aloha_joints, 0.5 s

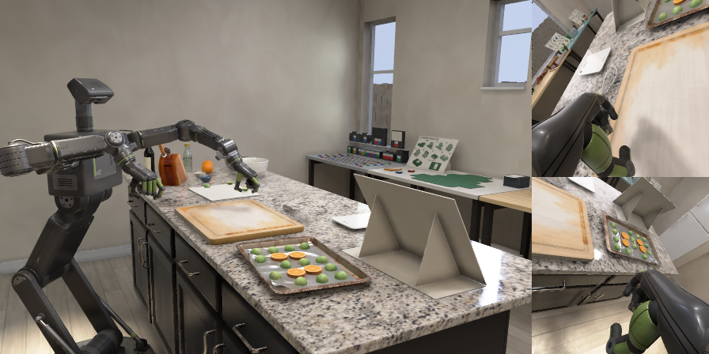R joints 115 74 -101 130 -108 75 -122, 427 -278 175, 0 -1 -100, 100 0 0, 30, tips 16 16 107, 16 78 108, 6 44 74, -10 40 66, -21 39 60. L joints 104 43 -115 80 85 -44 31, 633 241 96, 0 0 -100, -98 21 0, 29, tips 16 -16 107, 16 -77 108, 7 -44 74, -10 -40 66, -21 -39 59. Torso joints 454. Base. Camera 1154 -1662 534, -22 96 -18, 97 22 0
[1.821, 0.746, -2.000, 1.395, 1.477, -0.762, 0.537, 0.30, 0.016, -0.016, 0.107, 0.016, -0.077, 0.108, 0.007, -0.044, 0.074, -0.010, -0.040, 0.066, -0.021, -0.039, 0.059, 2.005, 1.294, -1.768, 2.261, -1.885, 1.310, -2.129, 0.31, 0.016, 0.016, 0.107, 0.016, 0.078, 0.108, 0.006, 0.044, 0.074, -0.010, 0.040, 0.066, -0.021, 0.039, 0.060, 0.454, 0.000, 0.000, 0.000]

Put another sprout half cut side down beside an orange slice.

[1.938, 1.156, -2.098, 1.734, 1.235, -0.843, 0.782, 0.31, 0.016, -0.016, 0.107, 0.016, -0.077, 0.108, 0.007, -0.044, 0.074, -0.010, -0.040, 0.066, -0.021, -0.039, 0.059, 2.004, 1.291, -1.769, 2.259, -1.886, 1.309, -2.129, 0.31, 0.016, 0.016, 0.107, 0.015, 0.078, 0.108, 0.006, 0.044, 0.074, -0.010, 0.040, 0.066, -0.022, 0.039, 0.059, 0.455, 0.000, 0.000, 0.000]
